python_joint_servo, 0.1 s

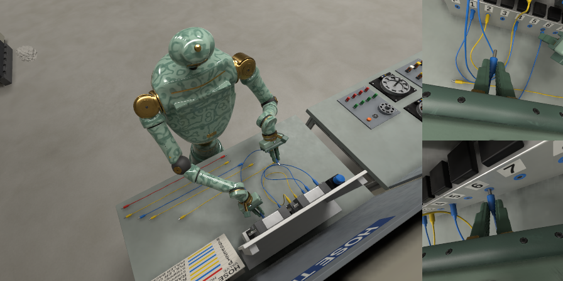R joints 44 0 -55 55 33 -47 70, 601 33 62, 60 35 -71, 1 -90 -44, 11. L joints 17 31 -26 133 55 -121 80, 432 214 216, 62 0 -79, 0 -100 0, 12. Torso joints 470. Base. Camera 673 -213 1132, -47 18 -86, 46 88 -6
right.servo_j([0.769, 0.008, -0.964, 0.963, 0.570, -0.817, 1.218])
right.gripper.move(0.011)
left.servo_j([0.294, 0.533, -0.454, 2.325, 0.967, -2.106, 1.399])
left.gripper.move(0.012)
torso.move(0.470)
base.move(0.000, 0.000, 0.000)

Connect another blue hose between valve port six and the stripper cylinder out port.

right.servo_j([0.812, -0.025, -0.967, 0.859, 0.599, -0.761, 1.164])
right.gripper.move(0.000)
left.servo_j([0.298, 0.532, -0.454, 2.318, 0.967, -2.102, 1.395])
left.gripper.move(0.000)
